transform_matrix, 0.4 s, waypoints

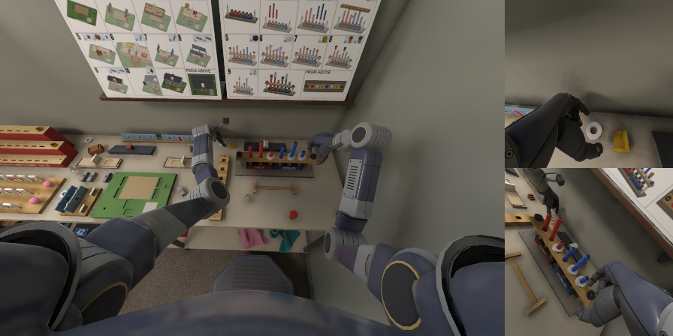R 515 -225 182, 0 0 -100, 91 41 0, 28, tips 15 17 125, 15 76 125, 6 44 74, -10 40 66, -22 39 59. L 720 185 37, 18 -33 -93, -87 -50 1, 39, tips 15 -10 125, 15 -83 126, 6 -44 74, -10 -40 66, -22 -39 59. Base. Camera 106 2 700, 56 2 -83, 3 -100 0
right matrix: -0.409 0.913 0.001 0.515 0.913 0.409 -0.003 -0.225 -0.003 -0.001 -1.000 0.182; gripper: 0.028; thumb: 0.015 0.017 0.125; index: 0.015 0.076 0.125; middle: 0.006 0.044 0.074; ring: -0.010 0.040 0.066; little: -0.022 0.039 0.059
left matrix: 0.464 -0.867 0.182 0.720 -0.801 -0.498 -0.333 0.185 0.379 0.009 -0.925 0.037; gripper: 0.039; thumb: 0.015 -0.010 0.125; index: 0.015 -0.083 0.126; middle: 0.006 -0.044 0.074; ring: -0.010 -0.040 0.066; little: -0.022 -0.039 0.059
base: 0.000 0.000 0.000

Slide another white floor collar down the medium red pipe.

right matrix: -0.403 0.915 -0.005 0.514 0.915 0.403 0.002 -0.226 0.004 -0.004 -1.000 0.182; middle: 0.007 0.043 0.074; ring: -0.010 0.041 0.065; little: -0.021 0.039 0.059
left matrix: 0.463 -0.866 0.187 0.724 -0.802 -0.499 -0.328 0.186 0.377 0.001 -0.926 0.035; thumb: 0.015 -0.009 0.125; index: 0.015 -0.084 0.125; middle: 0.006 -0.043 0.074; little: -0.022 -0.039 0.060
